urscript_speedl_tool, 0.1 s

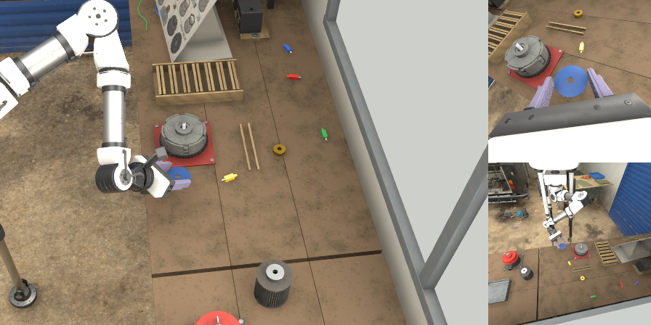R -86 1375 1066, 58 60 55, 69 0 -73, 65. Base. Camera 2274, 5 78 63, 100 -6 0

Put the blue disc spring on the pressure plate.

speedl(in_tool([0.193, -0.164, 0.087, 0.22, -0.01, -0.18]), a=5)
rq_move(114)
set_base([0.000, 0.000, 0.00])
